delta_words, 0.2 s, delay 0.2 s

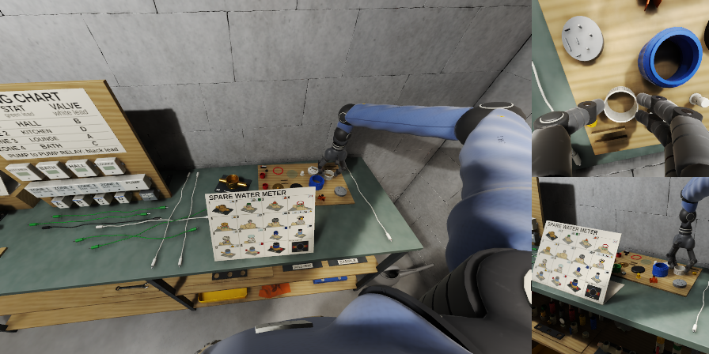R 361 775 775, 0 100 0, -98 0 22, 50, tips 0 -37 176, 15 35 178, -15 36 178. Base. Head -16 46. Camera 824, 0 72 69, 100 0 0

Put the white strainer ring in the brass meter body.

R up 29 close 14t500509498i500493499m500492499 B500500500 E501500
